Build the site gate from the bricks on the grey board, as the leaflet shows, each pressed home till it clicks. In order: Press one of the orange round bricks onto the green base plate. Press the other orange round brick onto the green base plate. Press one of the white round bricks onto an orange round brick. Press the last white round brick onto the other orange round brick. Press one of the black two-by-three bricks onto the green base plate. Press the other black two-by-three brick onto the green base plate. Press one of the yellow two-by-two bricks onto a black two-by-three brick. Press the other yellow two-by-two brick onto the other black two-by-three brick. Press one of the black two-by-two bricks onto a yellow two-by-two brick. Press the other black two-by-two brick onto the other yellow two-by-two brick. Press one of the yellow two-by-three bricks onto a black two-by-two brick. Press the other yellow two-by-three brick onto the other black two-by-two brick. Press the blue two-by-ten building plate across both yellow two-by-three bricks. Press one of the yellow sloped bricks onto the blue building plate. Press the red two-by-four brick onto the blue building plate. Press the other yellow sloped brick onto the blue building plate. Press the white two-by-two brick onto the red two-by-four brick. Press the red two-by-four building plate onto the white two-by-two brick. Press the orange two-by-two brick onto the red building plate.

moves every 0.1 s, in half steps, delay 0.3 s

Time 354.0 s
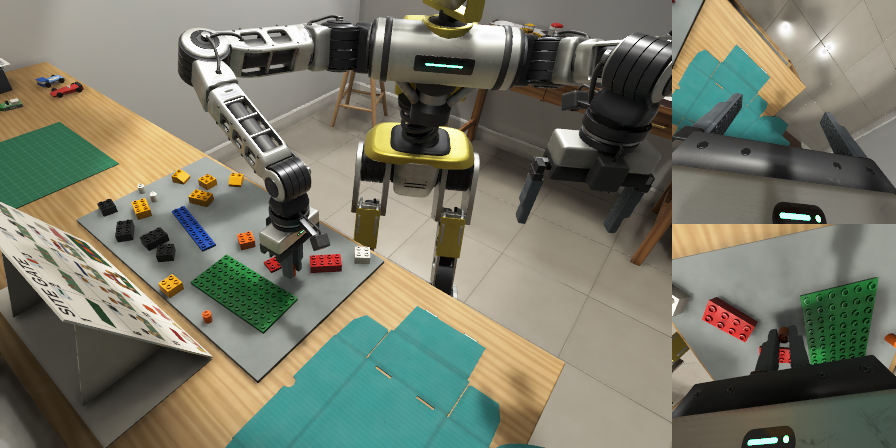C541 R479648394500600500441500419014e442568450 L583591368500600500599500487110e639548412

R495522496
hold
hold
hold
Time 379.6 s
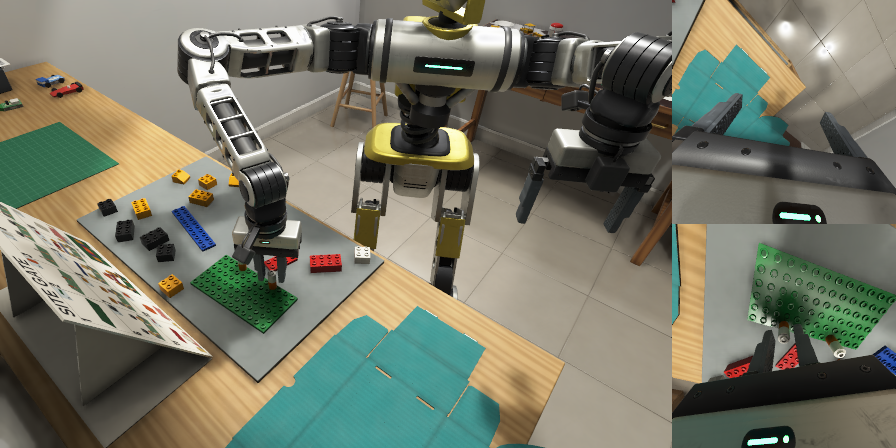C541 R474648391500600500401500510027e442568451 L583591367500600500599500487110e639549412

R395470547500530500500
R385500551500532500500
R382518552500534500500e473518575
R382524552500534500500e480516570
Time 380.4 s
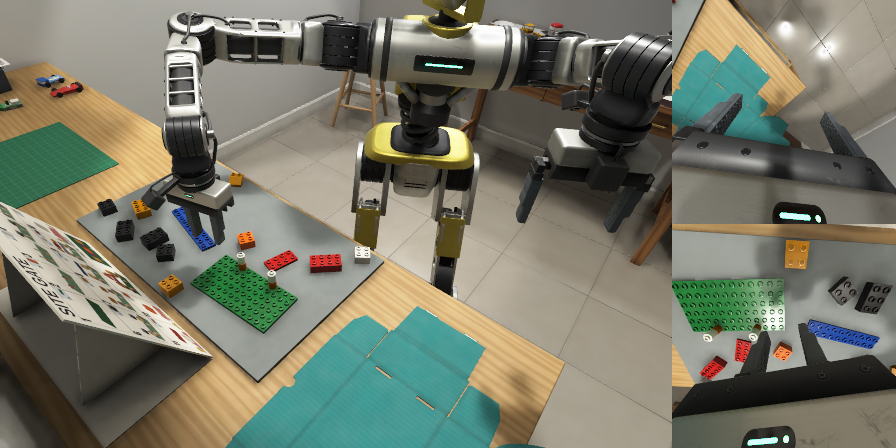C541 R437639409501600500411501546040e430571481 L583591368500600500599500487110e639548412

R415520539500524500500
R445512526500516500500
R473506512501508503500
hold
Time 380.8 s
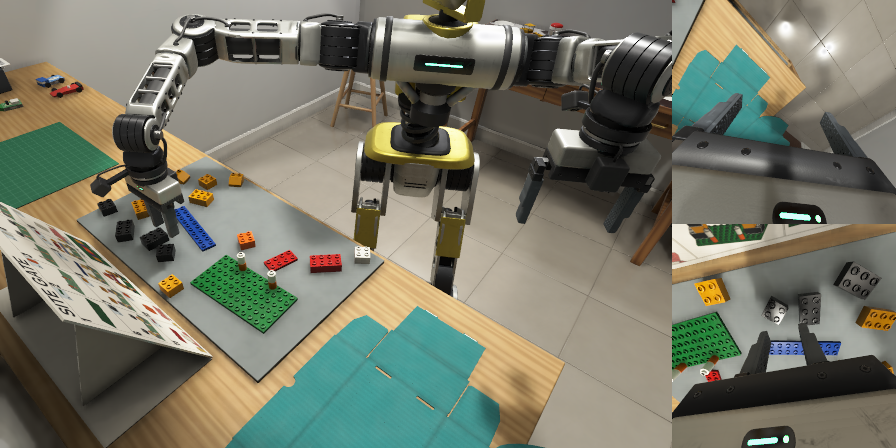C541 R413645420500600500425500566040e429574489 L583591368500600500599500487110e639548412

hold
R501500498500500500500
hold
R500504500
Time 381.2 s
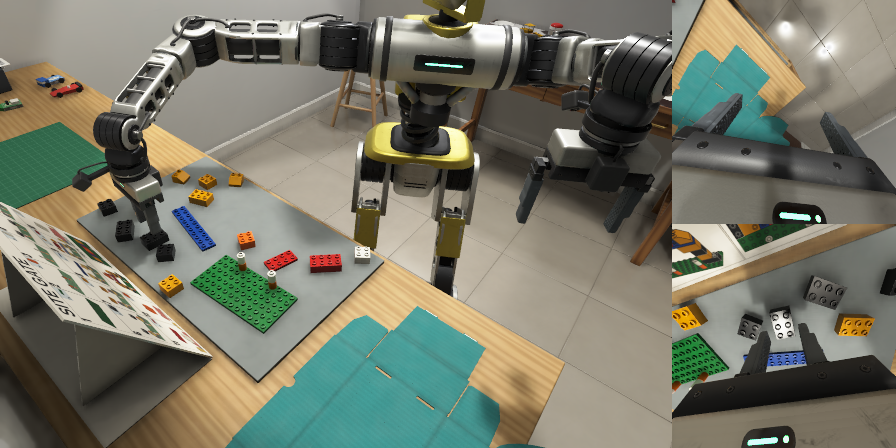C541 R408646423500600500428500570040e429574489 L583591367500600500599500487110e639548412

R500524500
R500544500500502500500
R500546500
R500534500
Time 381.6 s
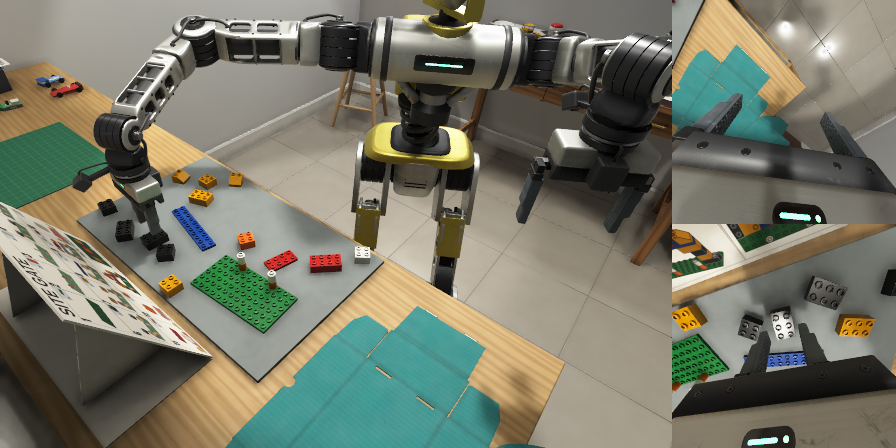C541 R408648422500600500428500570040e429574489 L583591367500600500599500487110e639548412

R500518500
R500506500
hold
hold
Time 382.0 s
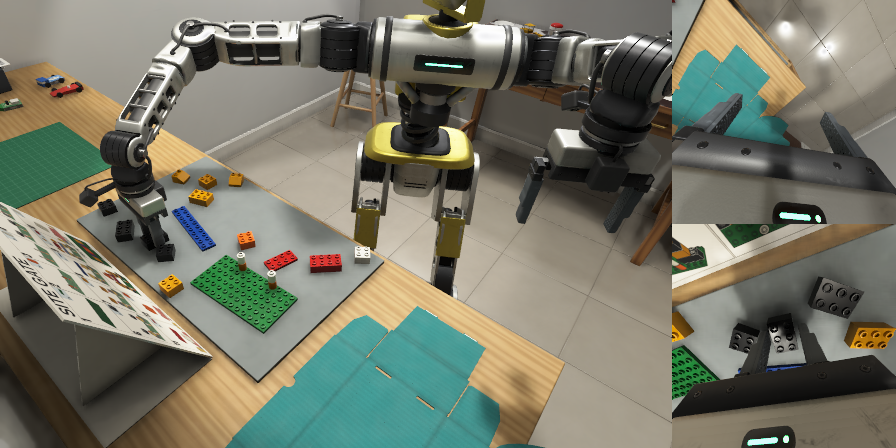C541 R408656422500600500429500570040e430575486 L583591367500600500599500487110e639548412

hold
R500500500500500500460
hold
hold
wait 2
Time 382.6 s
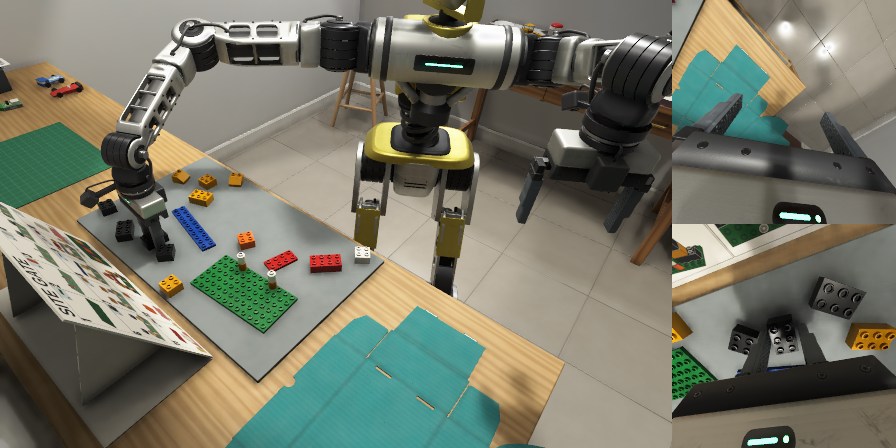C541 R408656422500600500429500570031e430575486 L583591367500600500599500487110e639548412

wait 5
R503472499500498500500
R509442495500492500500
R528420482500476500500
R552412466500458500500
R575428450500444500500
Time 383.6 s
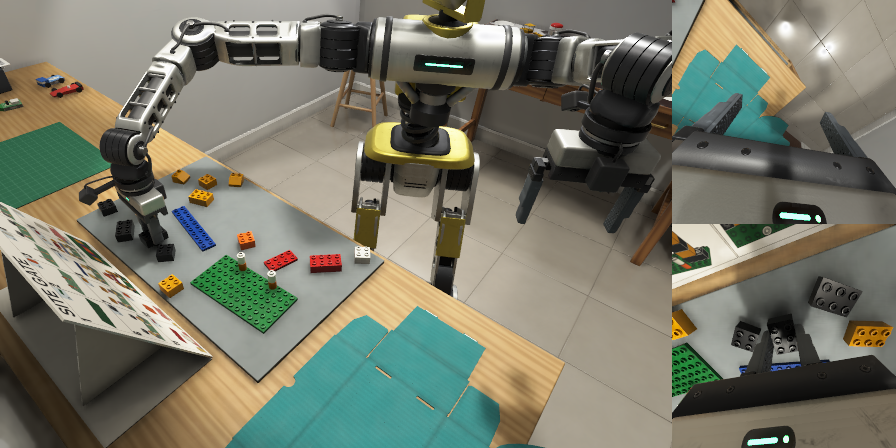C541 R409648422500600500426500567031e429575488 L583591367500600500599500487110e639548412

R590450442501434498500
R598470437503430499500
R603484437500430500500
R603490437500428500500e518478429
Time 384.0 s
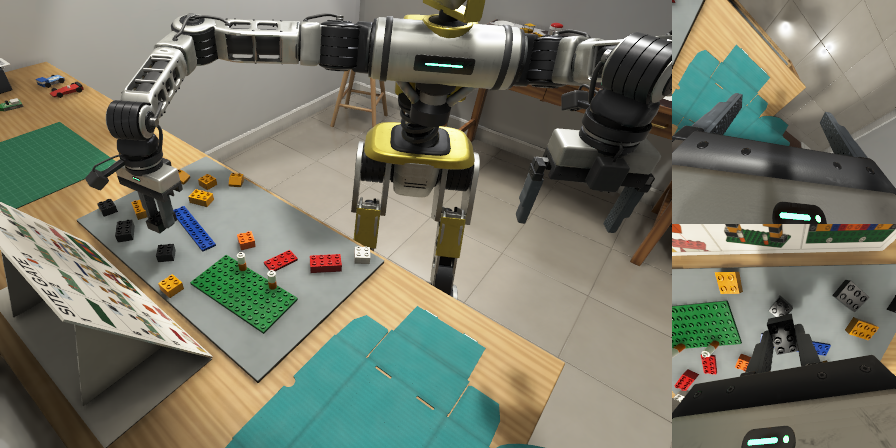C541 R423635412500600500406500535031e430572484 L583591367500600500599500487110e639548412

R601490436499428497500e524474427
R602494434499430497500
R601502436500430500500
R599516435500430500500
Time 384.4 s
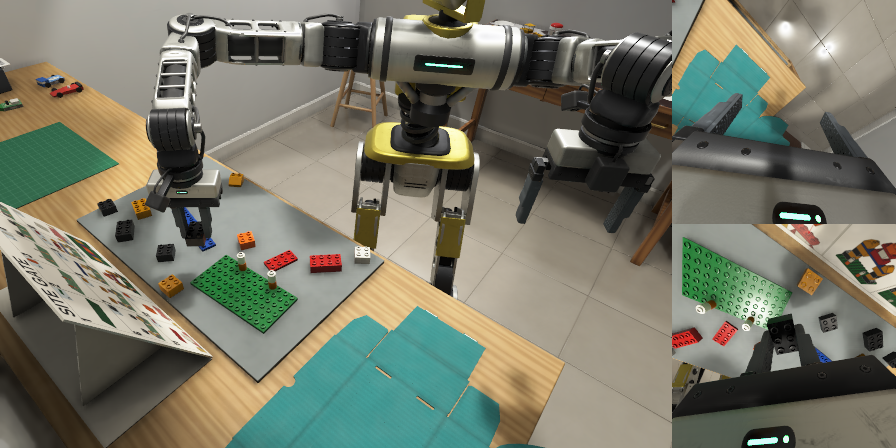C541 R445631398500600500402500482031e434567468 L583591367500600500599500487110e639548412

R596532438498432499500
R579560450498442499500
R558580463498454499500
R531576479500470500500
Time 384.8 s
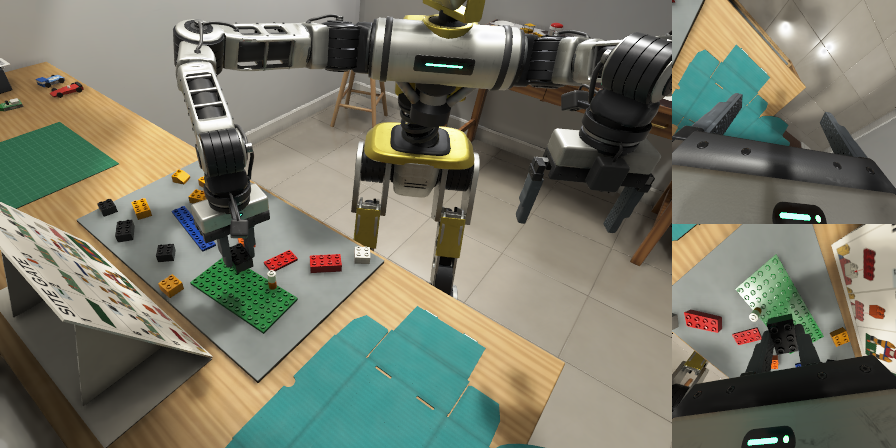C541 R469636382500600500428500431031e443567450 L583591367500600500599500487110e639548412

R512556492500486500500
R503530499
hold
hold
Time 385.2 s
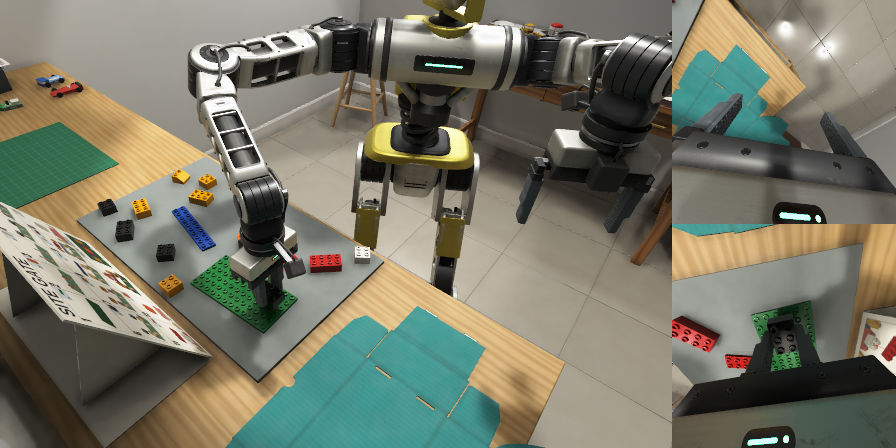C541 R475651378500600501442500418031e449574442 L583591367500600500599500487110e639548412

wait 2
R500506500
R500512500
R499514502
R499514502
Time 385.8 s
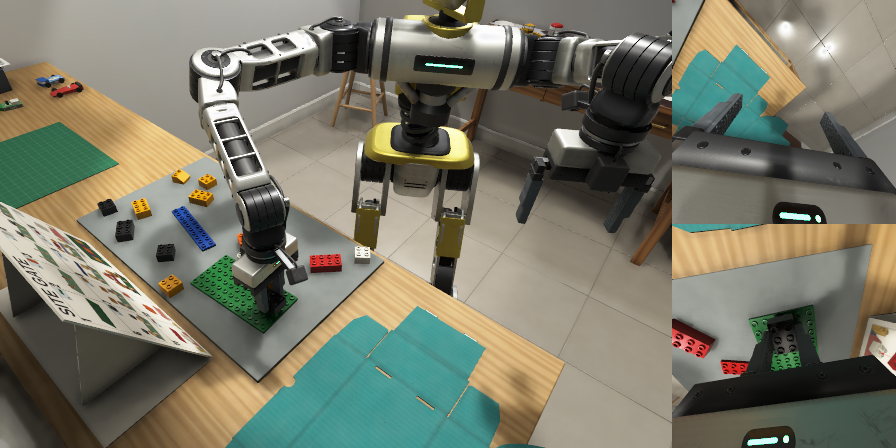C541 R475651378500600500442500419031e449574441 L583591367500600500599500487110e639548412

R500518500
R500524500
R500530500
R500530500
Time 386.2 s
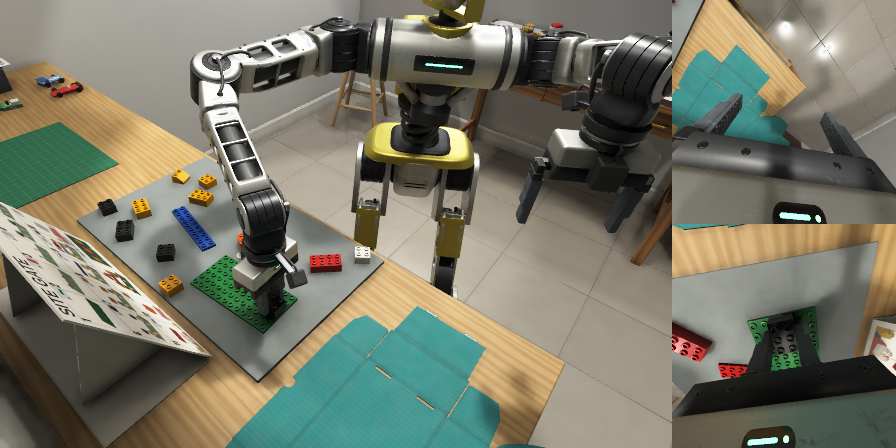C541 R475653378500600500442500419031e449575441 L583591368500600500599500487110e639548412

R500530500
R500528500
R500518500
R500506500e497492501
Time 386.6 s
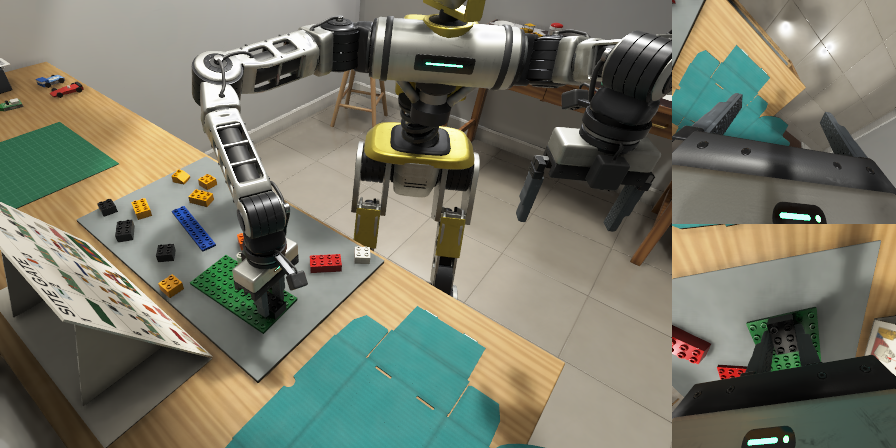C541 R475654378500600500442500419031e449576441 L583591368500600500599500487110e639548412

R500504500
hold
hold
hold
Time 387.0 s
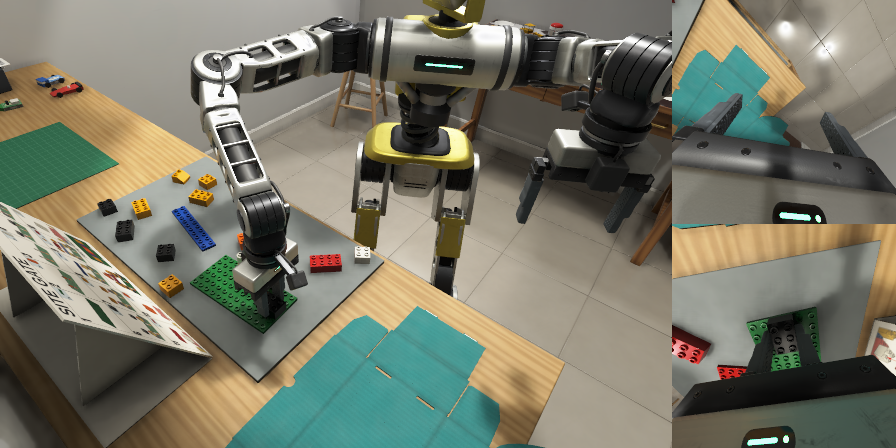C541 R475654378500600500442500419031e449575441 L583592367500600500599500487110e639548412

R500502500500498500513
hold
hold
hold
hold
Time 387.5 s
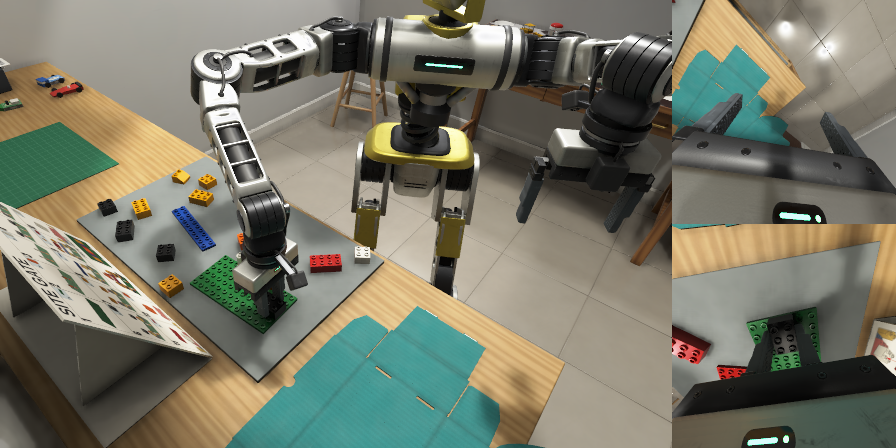C541 R475655378500600500442500418044e449575441 L583591367500600500599500487110e639548412

hold
R499472502500502500500
R493440506500504500500
R468416518500510500500
R438416536500516500504
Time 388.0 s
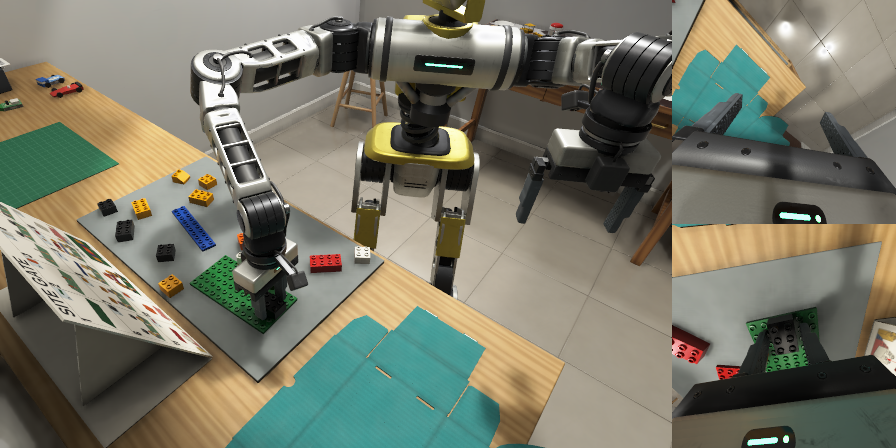C541 R475653378500600500442500419044e449574441 L583591367500600500599500487110e639548412

R412440550501520498500
R395472558501522498500
R389498562500524500500
R388512564502526501500
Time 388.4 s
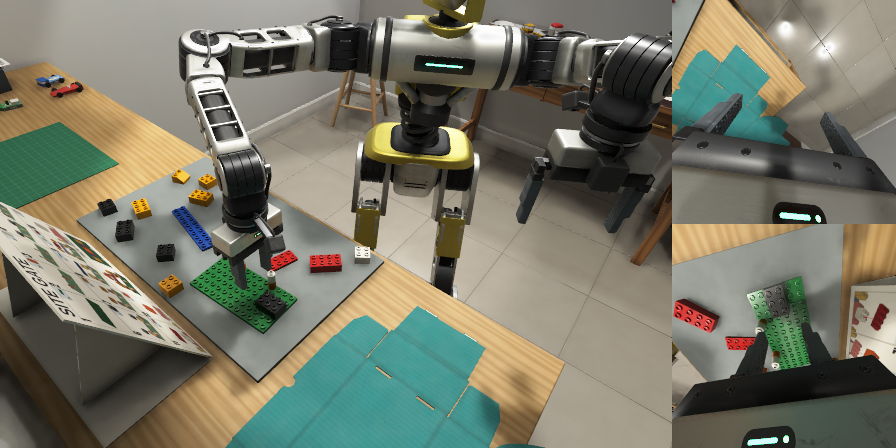C541 R460636387500600500432500427048e441568453 L583591367500600500599500487110e639548412

R388518564502526501500
R389520562500524500500e479510567
R389520562500524500500
R389520562500526500500
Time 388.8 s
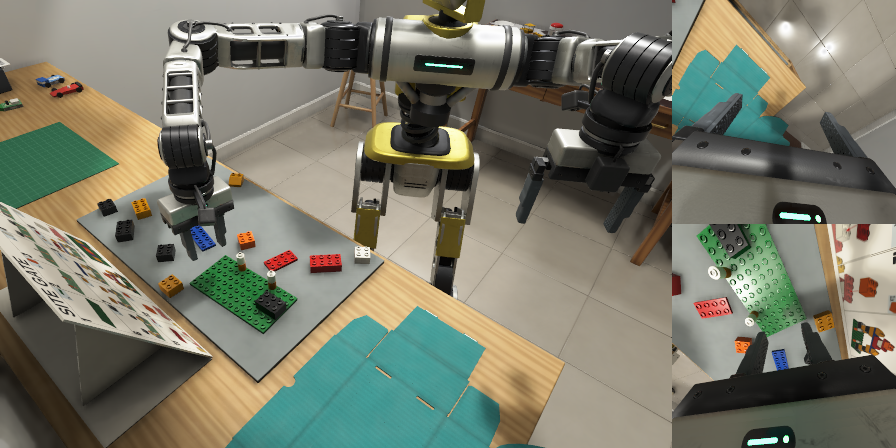C541 R439638400500600500421500439048e433571470 L583591367500600500599500487110e639548412

R388522564502526501500
R388520564501524503500
R391518563501524503500
R395518558500524500500
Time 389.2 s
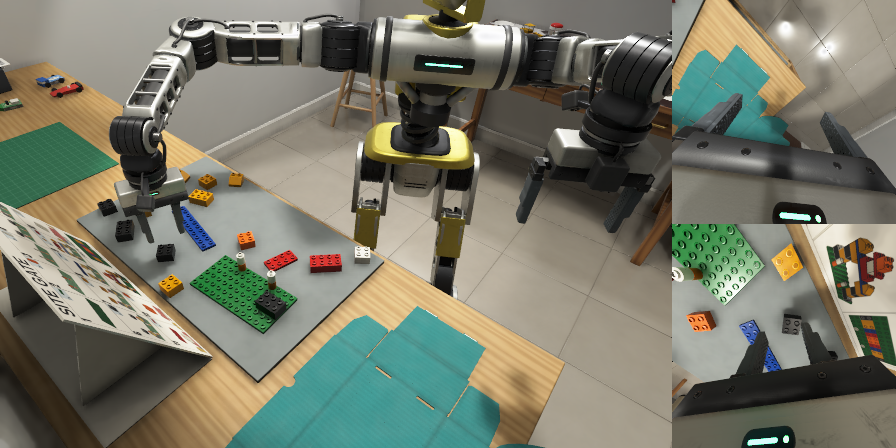C541 R415642414501600500411501455048e430573483 L583591367500600500599500487110e639548412

R419514545500518500500
R445510530499512502500
R474504515
hold
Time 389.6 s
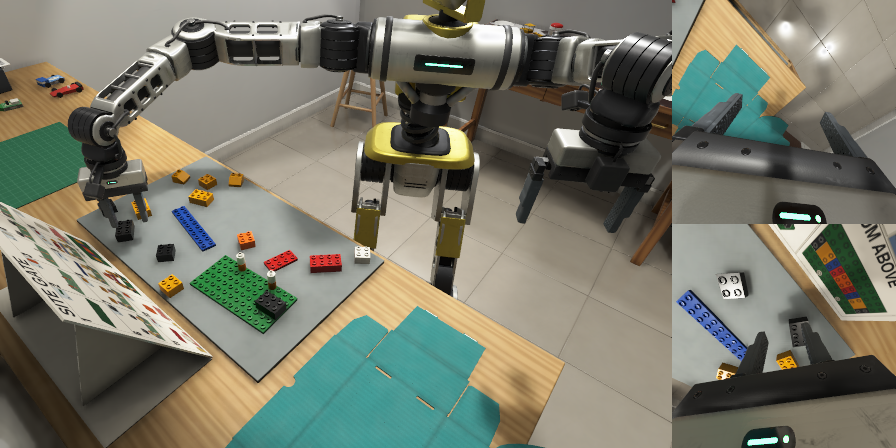C541 R392646427501600500404501471048e430575487 L583591367500600500599500487110e639548412

hold
hold
hold
R500524500
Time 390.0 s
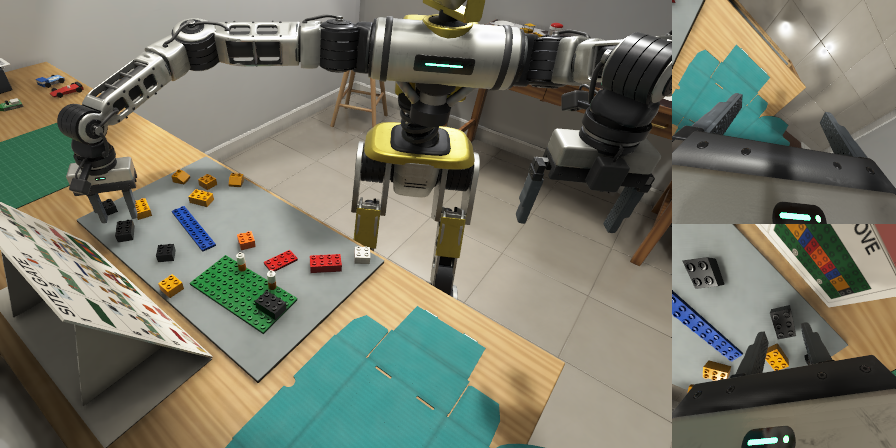C541 R390646428500600500404500473048e430575487 L583591367500600500599500487110e639548412

R500548500
R500550500
R500534500
R500518500
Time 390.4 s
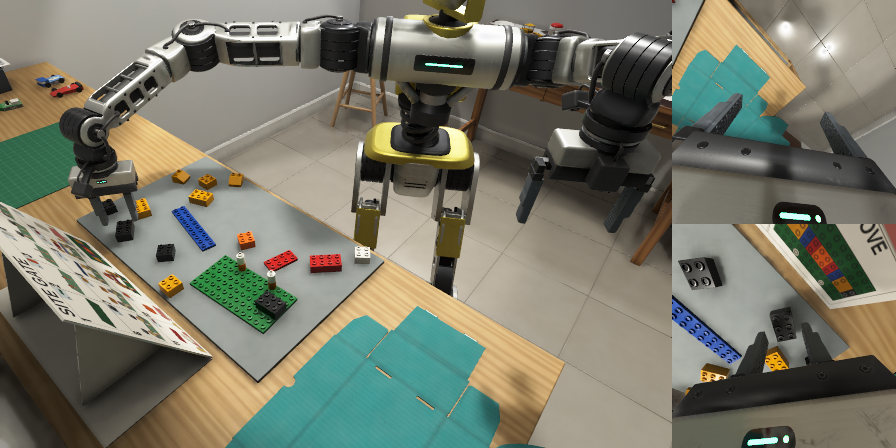C541 R390651428500600500404500472048e430576485 L583591367500600500599500487110e639548412

R500506500
hold
hold
R500500500500500500460
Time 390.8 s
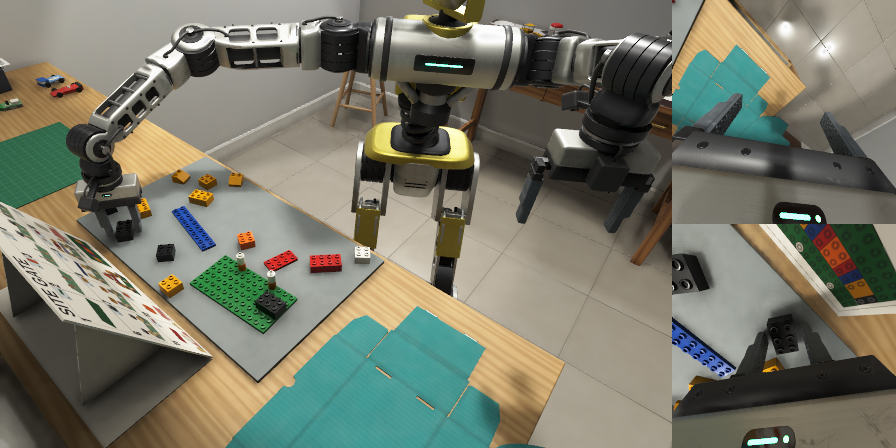C541 R390656428500600500404500472048e430577484 L583591367500600500599500487110e639548412

R500500500500500500460
R500500500500500500467
hold
hold
hold
